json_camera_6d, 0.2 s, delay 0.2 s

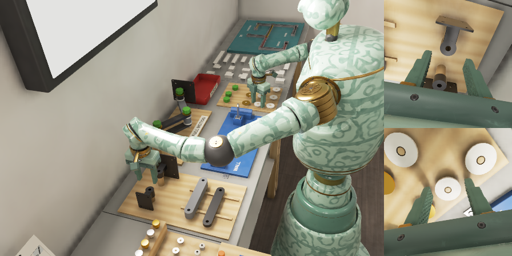R 323 -123 1813, 8 81 59, 59 44 -68, 51. L -158 177 1316, 9 80 59, -93 -14 33, 51. Base. Camera 1018, -8 -80 -59
{"right": {"position": [0.323, -0.123, 1.813], "rotation": [0.806, -0.399, 0.437, 0.586, 0.437, -0.682], "gripper": 0.051}, "left": {"position": [-0.158, 0.177, 1.316], "rotation": [-0.351, 0.582, -0.733, -0.932, -0.143, 0.333], "gripper": 0.051}, "base": [0.000, 0.000, 0.000]}

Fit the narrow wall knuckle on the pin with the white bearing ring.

{"right": {"position": [0.322, -0.124, 1.813], "rotation": [0.808, -0.404, 0.428, 0.582, 0.440, -0.684], "gripper": 0.000}, "left": {"position": [-0.158, 0.177, 1.316], "rotation": [-0.351, 0.582, -0.733, -0.932, -0.143, 0.333], "gripper": 0.051}, "base": [0.000, 0.000, 0.000]}
